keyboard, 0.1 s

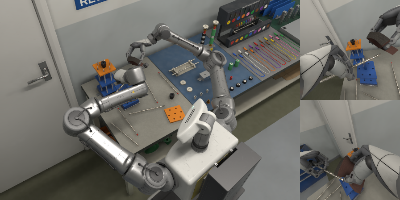R -81 1069 1136, -25 65 -72, -94 -1 33, 36, tips 13 20 135, 25 73 136, 7 71 136, -11 74 132. L -122 1099 1005, 9 96 26, 85 7 -52, 0, tips 18 -42 121, 20 -59 122, 7 -49 68, -11 -47 60. Base. Camera 1362, 1 78 63, 100 -1 0

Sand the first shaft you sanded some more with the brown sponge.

R> r4 x15 L> i1 e9 j2
